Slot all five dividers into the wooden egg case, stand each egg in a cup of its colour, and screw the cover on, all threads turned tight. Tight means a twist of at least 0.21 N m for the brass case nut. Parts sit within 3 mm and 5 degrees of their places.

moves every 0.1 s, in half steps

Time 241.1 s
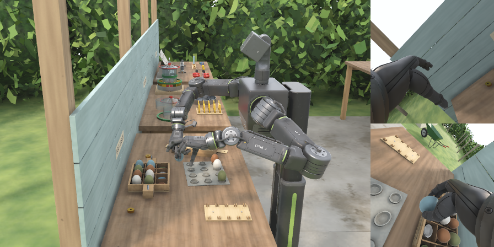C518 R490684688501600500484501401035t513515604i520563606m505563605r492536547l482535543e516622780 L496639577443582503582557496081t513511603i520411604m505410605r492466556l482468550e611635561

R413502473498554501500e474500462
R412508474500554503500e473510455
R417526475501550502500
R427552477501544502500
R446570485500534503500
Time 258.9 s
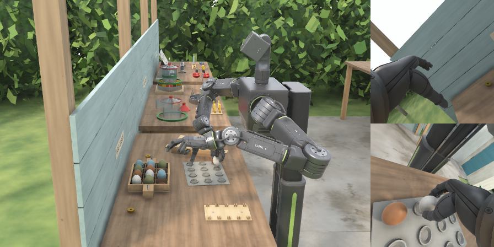C518 R540701721500600500578500437035t513515604i520563605m505563605r492534550l482533545e536627797 L496639578443582503582557496081t513511603i520411604m505410605r492466556l482468550e611635561

R487396503t501514498i500493499m500494499r500500498l500500498
R466400510500502500500t501515497i499492498m500493498r500501498l500501498
R432420518499506498500t501516497e506456511
R398446524499510498500
R371470523499512498500r500501499l500501499
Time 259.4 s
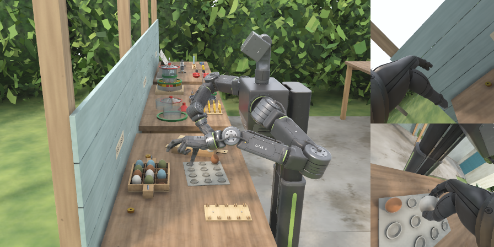C518 R529685723500600500576500435035t513515605i520563605m505563605r492534548l482534543e538619800 L496639578443582503582557496081t513511603i520411604m505410605r492466556l482468550e611635561

R357486515500512500500
R351494501500512500500
R350498484501514502500e425498443
R353498466501514502500
R357498446500514503500
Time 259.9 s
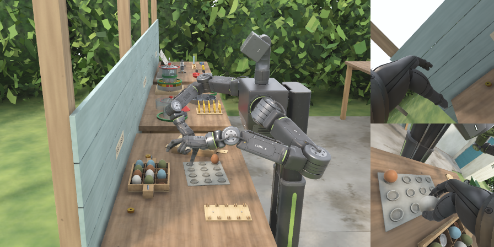C518 R500684722501600500570499429035t513515605i520563605m505563605r492535547l482535542e527619792 L496639578443582503582557496081t513511603i520411604m505410605r492466556l482468550e611635561

R365498427500514503500
R375500411500514503500
R388502398500514503500e423514387
R401510392500512503500e430518381
R421536404500510503500e443526387
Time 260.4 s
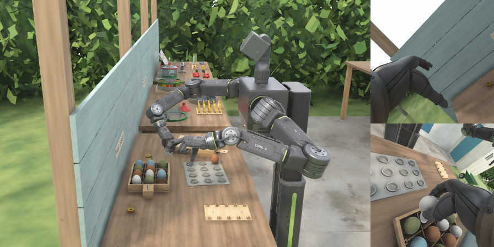C518 R476685705501600500564499423035t513515605i520563605m505563605r492535547l482535542e511621772 L496639578443582503582557496081t513511603i520411604m505410605r492466556l482468550e611635561

R442562423500508503500e460540401
R465576451e475544425
R484574474
R497556490
hold
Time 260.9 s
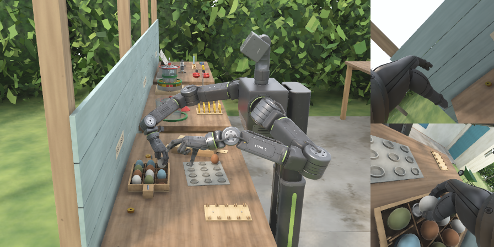C518 R470697697501600500561499421035t513515605i520563605m505563605r492535547l482535542e506628758 L496639577443582503582557496081t513511603i520411604m505410605r492466556l482468550e611635561

hold
hold
R501500502
hold
R501500502
R501510502
